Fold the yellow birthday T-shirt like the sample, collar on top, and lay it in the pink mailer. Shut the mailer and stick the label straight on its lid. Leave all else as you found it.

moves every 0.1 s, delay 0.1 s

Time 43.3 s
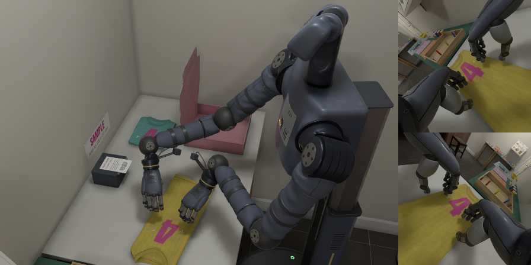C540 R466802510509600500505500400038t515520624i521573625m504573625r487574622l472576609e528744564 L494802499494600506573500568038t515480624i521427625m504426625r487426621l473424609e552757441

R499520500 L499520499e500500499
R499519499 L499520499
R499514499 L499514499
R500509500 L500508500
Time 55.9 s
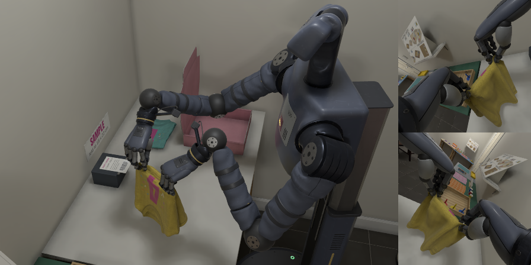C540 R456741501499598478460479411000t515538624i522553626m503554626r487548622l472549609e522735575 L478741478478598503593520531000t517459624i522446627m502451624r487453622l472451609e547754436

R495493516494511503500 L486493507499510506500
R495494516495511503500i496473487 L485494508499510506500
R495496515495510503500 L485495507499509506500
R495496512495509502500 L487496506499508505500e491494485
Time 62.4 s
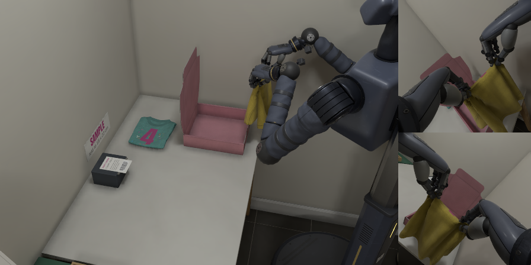C540 R569738648466594491406466499000t514539624i522552626m503555626r487548622l472549609e668740634 L557738619483594531566534433000t519459624i523446627m507450625r487453622l472451609e559751527

B548502546
B537502535
R503498499 B524501524
R504497498500500501500 B511501510
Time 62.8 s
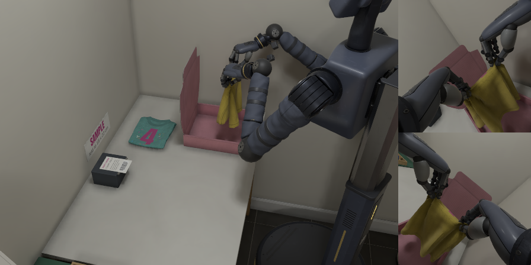C540 R539738650468594486407466487000t514539624i522552626m503555626r487547622l472549609e644740647 L531738620480594528574534442000t519459624i523446627m507450625r487453622l472451609e548751528

R506496499 L505497498
R505497499
R502499500
hold
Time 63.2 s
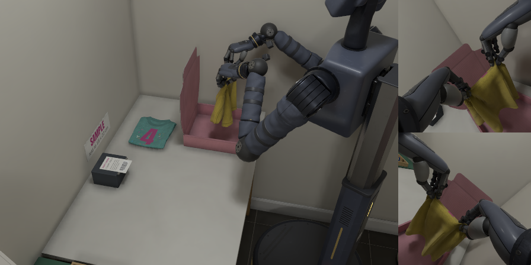C540 R540737650467593486407465487000t514539624i522552626m503555626r487547622l472549609e644740648 L531737619479593529574534443000t519459624i523446627m507450625r487453622l472451609e547751529

hold
hold
hold
hold
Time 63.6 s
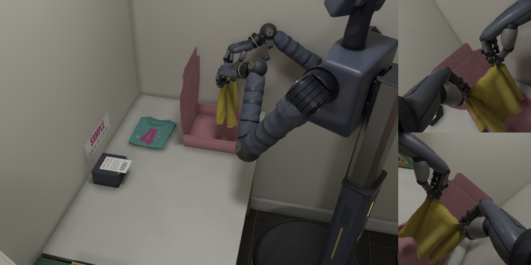C540 R539737650467593486407466487000t514539624i522552626m503555626r487547622l472549609e644740648 L530737620479594528575534443000t519459624i523446627m507450625r487453622l472451609e547751529

hold
B500500500
hold
hold
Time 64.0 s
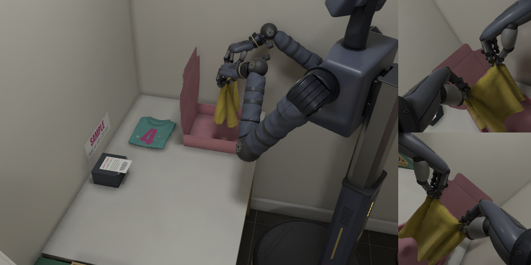C540 R539737650467593486407466487000t514539624i522552626m503555626r487547622l472549609e644740648 L530737620479594528575534443000t519459624i523446627m507450625r487453622l472451609e547751529

hold
hold
hold
hold
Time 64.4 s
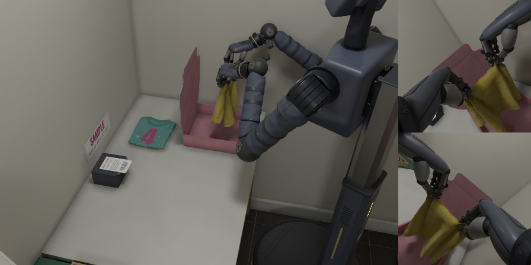C540 R539737650467593486407466487000t514539624i522552626m503555626r487547622l472549609e644740648 L531737620479594528575534443000t519459624i523446627m507450625r487453622l472451609e547751529

hold
hold
hold
hold
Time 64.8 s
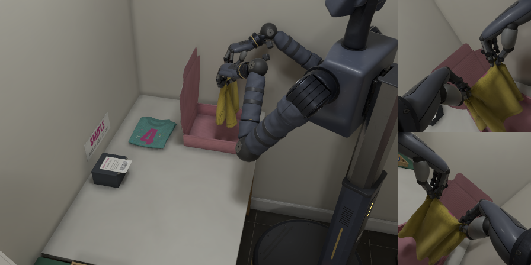C540 R539737650467593486407466487000t514539624i522552626m503555626r487547622l472549609e644740648 L531737620479594528575534443000t519459624i523446627m507450625r487453622l472451609e547751529

hold
hold
hold
hold
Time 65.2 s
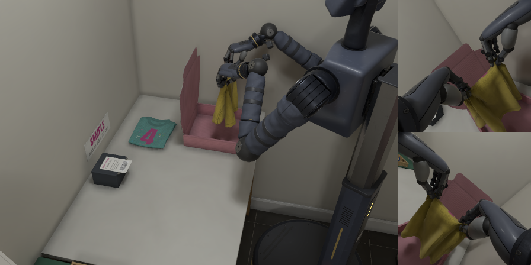C540 R539737650467593486407466487000t514539624i522552626m503555626r487547622l472549609e644740648 L531737620479594528575534443000t519459624i523446627m507450625r487453622l472451609e547751529

hold
hold
hold
hold
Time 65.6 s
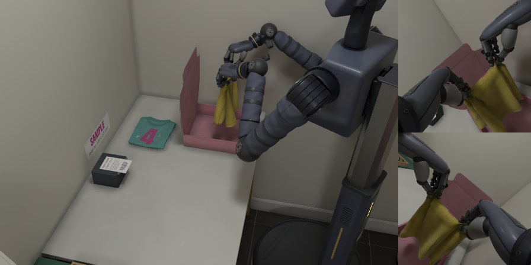C540 R539737650467593486407466487000t514539624i522552626m503555626r487547622l472549609e644740648 L531737620479594528575534443000t519459624i523446627m507450625r487453622l472451609e547751529

hold
hold
hold
hold
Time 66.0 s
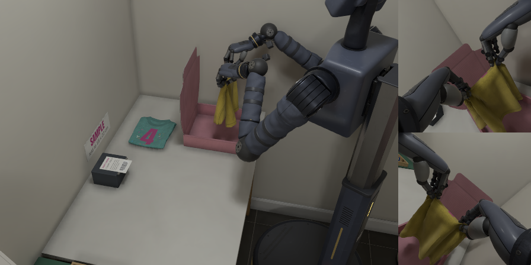C540 R539737650467593486407466487000t514539624i522552626m503555626r487547622l472549609e644740648 L531737620479594528575534443000t519459624i523446627m507450625r487453622l472451609e547751529

hold
Re494506491
Re486513481
Re482515475
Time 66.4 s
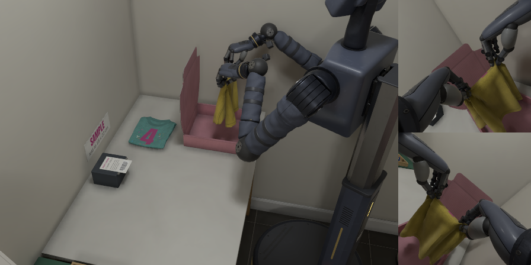C540 R539737650467593486407465487000t514539624i522552626m503555626r487547622l472549609e641743644 L531737620479594528575534443000t519459624i523446627m507450625r487453622l472451609e547751529

Re480513473
Re479510473
Re480508475
hold
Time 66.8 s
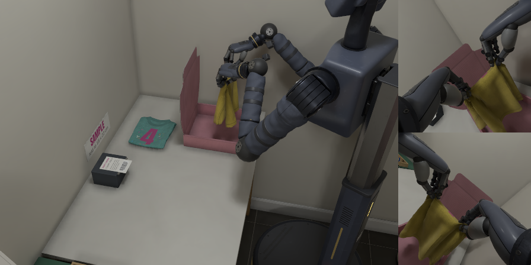C540 R539737650467593486407465487000t514539624i522552626m503555626r487547622l472549609e632748632 L531737620479594529575534443000t519459624i523446627m507450625r487453622l472451609e547751529

hold
hold
hold
hold
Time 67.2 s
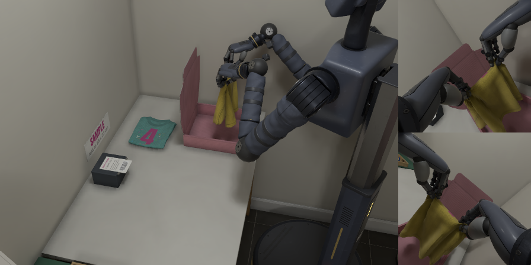C540 R539737650467593486407466487000t514539624i522552626m503555626r487547622l472549609e631748631 L531737620479594528575534443000t519459624i523446627m507450625r487453622l472451609e547751529

R497500500 L497500500e495497499
R493500501e499496505 L494500501e489494497
R487500502e499493511 L488500502e484492495
R482501503500500501500e498490515 L482501502500500501500e485493495
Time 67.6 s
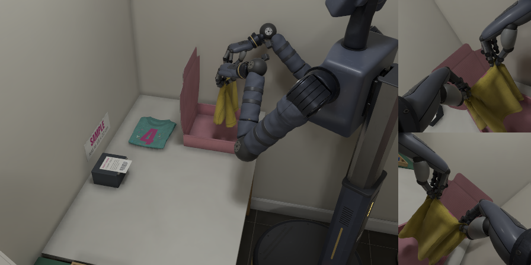C540 R537737650467593486407466487000t514539624i522552626m503555626r487547622l472549609e631746634 L529737620479593529575534443000t519459624i523446627m507450625r487453622l472451609e543748528

R477502504e495488515 L477502503501499501500
R474503504500499501500e492487514 L475503504501499501500e497499496
R473505504500499501500e490486513 L474504504e499500497
R474506504500499502500e490487511 L475506504501500501500e496499496
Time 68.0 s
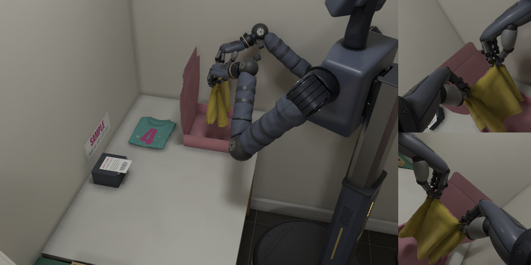C540 R526739652467593485408465486000t514539624i522552626m503555626r487547622l472549609e627740640 L519739622478593529575536444000t519459624i523446627m507450625r487453622l472451609e540747526

R475508505e491487509 L475508504501499502500e494497494
R475510505500500502500e491487508 L475510504501499502500
R477514505499500503500e492489507 L478513504501500502500
R480517505499500503500e494492505 L480517504502500502500
